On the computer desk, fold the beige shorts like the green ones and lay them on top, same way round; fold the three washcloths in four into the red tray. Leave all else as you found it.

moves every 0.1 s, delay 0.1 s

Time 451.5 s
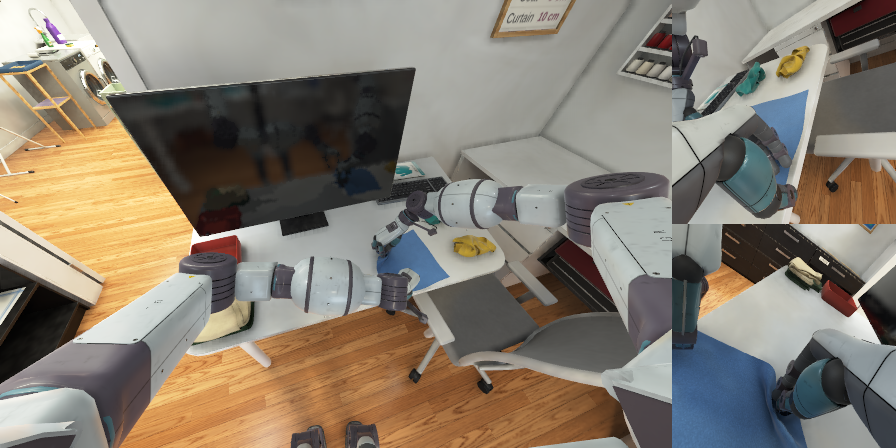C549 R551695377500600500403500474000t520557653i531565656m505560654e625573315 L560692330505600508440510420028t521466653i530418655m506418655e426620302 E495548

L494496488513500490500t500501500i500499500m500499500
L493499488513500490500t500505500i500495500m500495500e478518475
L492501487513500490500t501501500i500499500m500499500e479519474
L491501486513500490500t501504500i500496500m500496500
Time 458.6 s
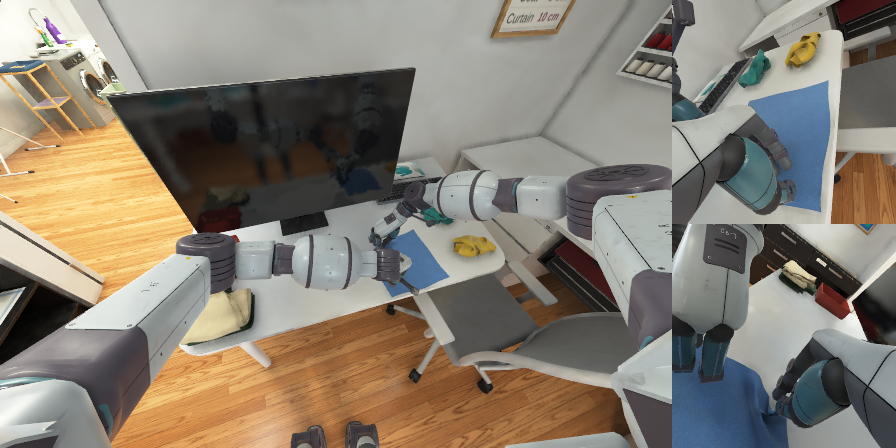C549 R548688381500600500403500474000t520552652i531565655m505564654e624569317 L556693345498600498440497420009t522455651i530426653m506424654e429610311 E495548

R498498500t501476502i501520502m499521502 L500508500t499508502i500496501m500498501
R497497500t502471501i501536501m500533501 L500510500
R497497499t500470500i499526500m501524500 L500509500
R498498499t500482499i499517498m501516499 L500506500
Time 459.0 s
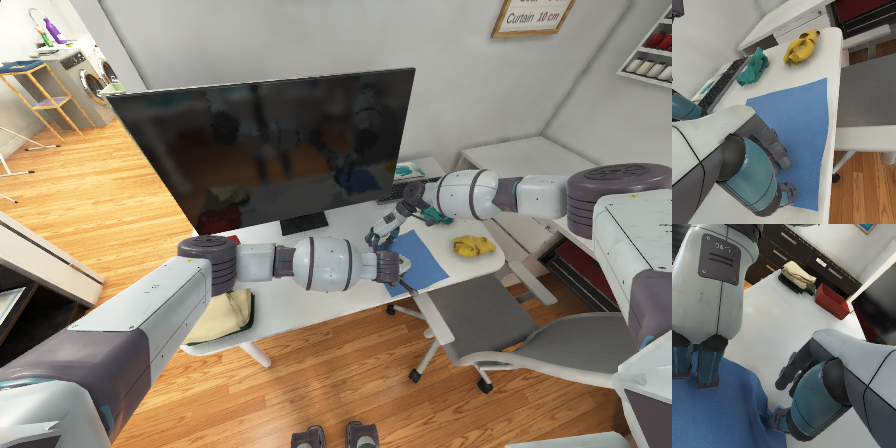C549 R547687381500600500403500474049t521525654i531595657m505593656e624569317 L556696345498600498440497420020t521463653i530422654m506422655e430611310 E495548

R498498499m501507499 L500503499
R498498500t501497500i499502499 L500502497
R497498500 L501502494i500499501
R497498500 L502502491m500499500e502501500
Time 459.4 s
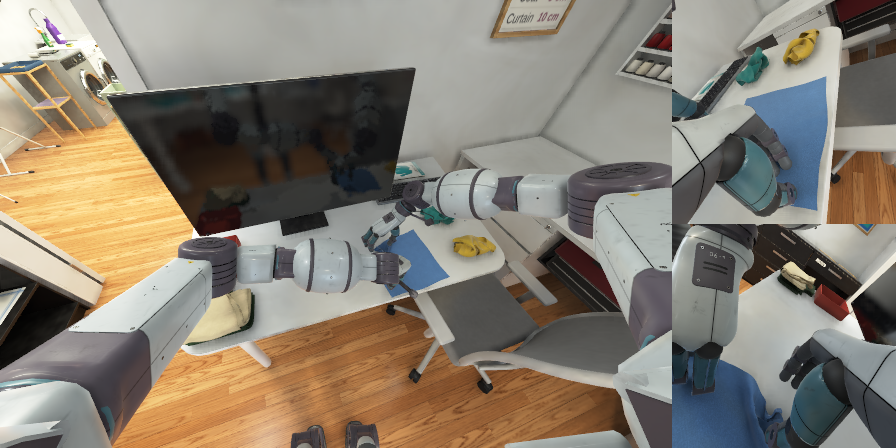C549 R546686381500600500403500474064t521515653i530600655m506600655e624569317 L557696344499600498440498420020t521463653i529423654m506422654e430612310 E495548

R497497500 L503502488i501499501e502502500
R498497500 L503502487i501499500e503503499
R498497500 L503503486i501499500e503505497
R498497500 L503503486e503504497
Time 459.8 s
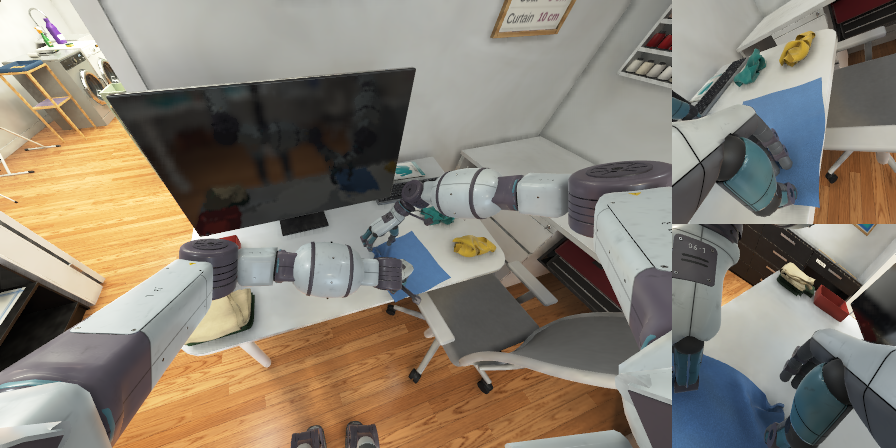C549 R545685380500600500403500474064t521515653i530600655m506600655e624568317 L558696339499600498440498420021t521463653i530422655m506421655e430613309 E495548

R497497500 L504502485
R497498500 L504502485
R497497500 L503502487
R498497501 L502503489i500499500
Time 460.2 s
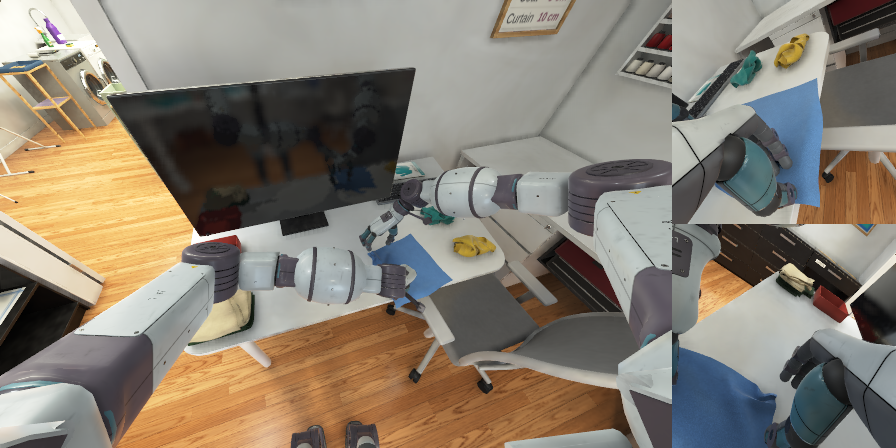C549 R544684381500600500403500474064t521515653i530600655m506600655e624567317 L559696334499600498440498420021t521463653i530422655m506421655e431615308 E495548

R498498500e499495502 L502503492
L501502494
R499499500
L500502499
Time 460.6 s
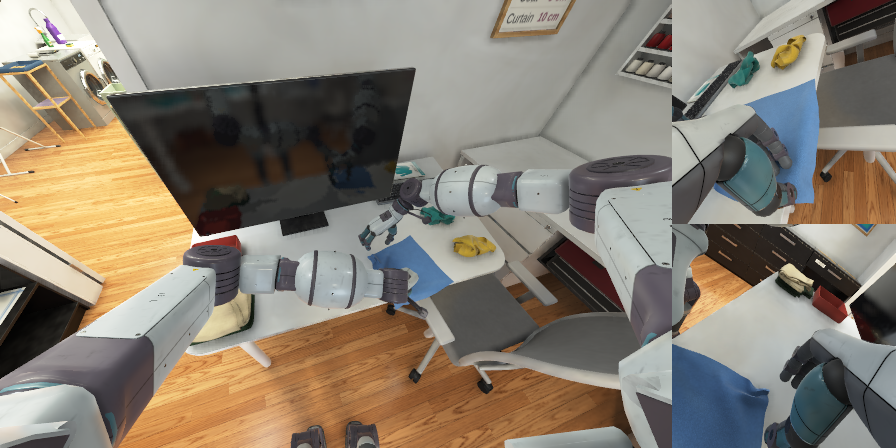C549 R544683380500600500403500474064t521515653i530600655m506600655e623566318 L560696332499600498440498420021t521463653i530421654m506421654e431616307 E495548

hold
Li500500501
hold
hold
